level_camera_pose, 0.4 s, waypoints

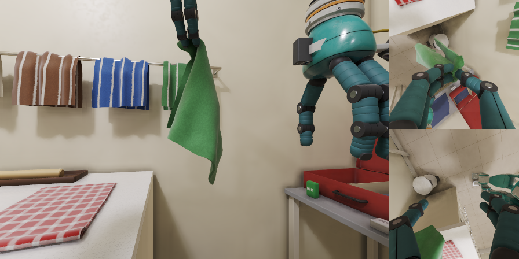R 180 13 220, 0 100 0, -10 0 -99, 100, tips 0 -59 145, 12 58 147, -12 58 147. L -7 -184 337, 12 85 51, 18 -52 83, 1, tips 0 9 144, 12 -8 145, -12 -9 145. Base. Head 6 0. Camera 1110, 0 0 100, 100 0 0
R545503305500600500490500401100t500500500i500500500m500500500 L498454334512585551518448583001t500500500i500500500m500500500 B500500500 E500500

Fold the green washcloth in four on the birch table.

R545503305500600502490502401101t500501500m500501501 L498454334511586551519448583000t500489494i500508497m500508497 B454441418
